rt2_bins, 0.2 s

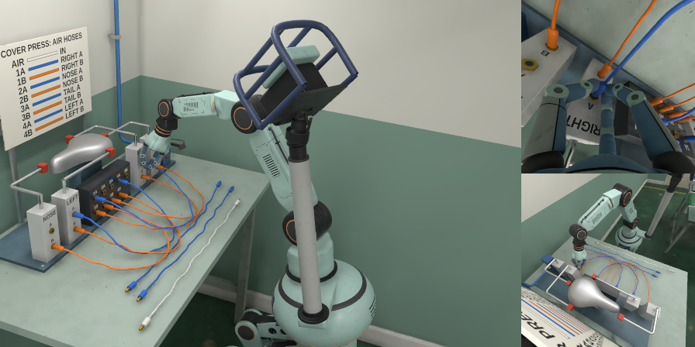R 604 -152 110, 35 2 -94, -7 100 0, 6, tips 0 -23 146, 2 1 147, -7 1 149. Base. Camera -205 1296 919, 23 -87 -44, -95 -30 10

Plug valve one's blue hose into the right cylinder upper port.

0 128 128 128 128 128 128 222 128 111 132 146 138 142 110 139 143 128 128 128
